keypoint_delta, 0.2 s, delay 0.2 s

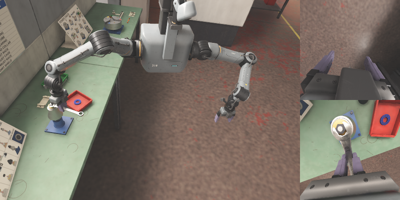R -448 934 787, 1 100 1, 34 -1 94, 19. L 625 1125 909, 0 100 0, -100 0 -9, 94. Base. Camera 2043, 6 72 69, 100 -8 0

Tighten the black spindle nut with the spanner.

R496499496504500517494500480 L499500500 B500500500
